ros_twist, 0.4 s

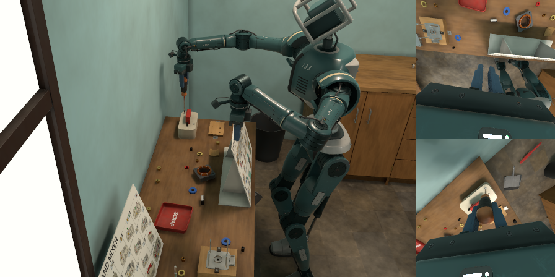R 587 -387 237, -1 -2 -100, -56 -83 2, 28. L 429 298 371, 0 0 -100, -32 -95 0, 13. Base. Camera 684 1620 1275, -9 -82 -56, -99 10 2

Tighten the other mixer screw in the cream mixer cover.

right_twist: {linear: {x: -0.001, y: 0.001, z: -0.030}, angular: {x: 0.00, y: 0.00, z: -0.16}}
right_gripper: {position: 0.000}
left_twist: {linear: {x: 0.000, y: 0.000, z: 0.000}, angular: {x: 0.00, y: 0.00, z: 0.00}}
left_gripper: {position: 0.013}
cmd_vel: {linear: {x: 0.000, y: 0.000}, angular: {z: 0.000}}
